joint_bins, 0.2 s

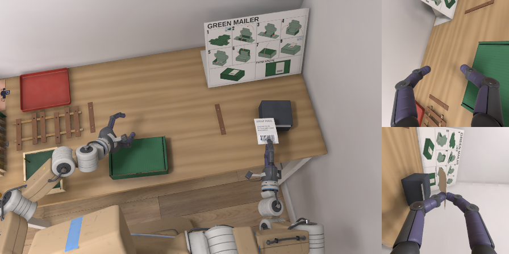R joints -14 69 -60 93 79 -8 66, 359 -562 155, 97 -23 0, 1 0 100, 0, tips 0 -6 145, 0 6 146. L joints 53 8 -60 90 -40 -50 120, 512 -60 190, 61 -51 -61, -79 -27 -56, 61, tips 0 39 146, 0 -38 147. Torso joints 555. Base. Camera 11 -199 1438, 34 -7 -94, -19 -98 0

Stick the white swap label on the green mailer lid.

113 113 156 151 110 138 94 0 128 128 128 128 128 128 128 128 128 128 129 128 128 123 128 128 128 128 128 128 129 128 128 128
